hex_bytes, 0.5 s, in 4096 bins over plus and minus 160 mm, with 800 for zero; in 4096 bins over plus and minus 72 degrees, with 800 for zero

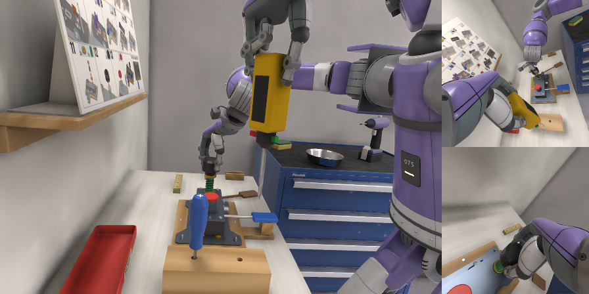R -6 245 721, -1 100 -1, -54 0 84, 45, tips 16 16 124, 24 76 126, 6 76 125, -10 42 56. L 72 -4 399, 1 100 -2, 56 -2 -83, 35, tips 16 -20 124, 24 -71 126, 6 -70 126, -10 -43 56. Base. Camera 403, 2 26 96, 100 -9 0

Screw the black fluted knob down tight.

80880D7FE80980556F72B7EF76F80E80886080880186880B800800800800800800800800800CA17EF800800800800800800800800800800800800800800
